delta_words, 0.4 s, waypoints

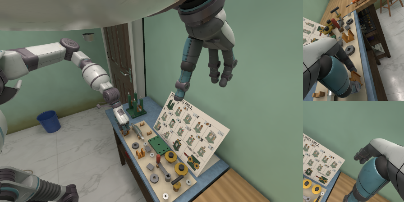R 122 157 303, 0 100 0, 83 0 55, 119, tips 21 -14 152, 30 130 154, 6 130 155. L -194 670 646, 0 100 0, -71 0 71, 11, tips 21 -34 153, 25 -77 155, 9 -54 87. Camera 721, -1 56 83, 100 1 0

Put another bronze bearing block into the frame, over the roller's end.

R right 0 L up 18 close 11t504472491i504527490m500500494
